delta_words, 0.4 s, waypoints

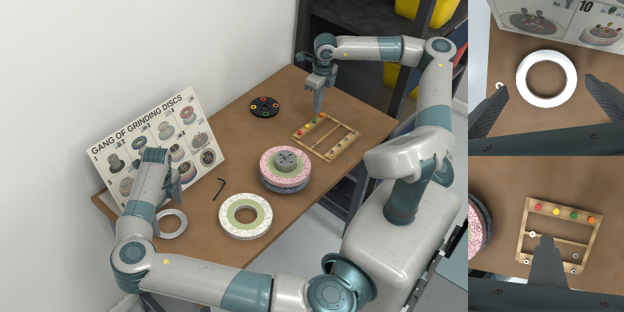R 275 1128 1272, 0 100 0, 64 0 77, 0. L -233 1222 880, 0 100 -1, 42 0 91, 128. Base. Camera 1275, -1 73 68, 100 2 0

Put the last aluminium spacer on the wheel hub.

R right 0 open 1 L down 40 tipaway 0 B500500500
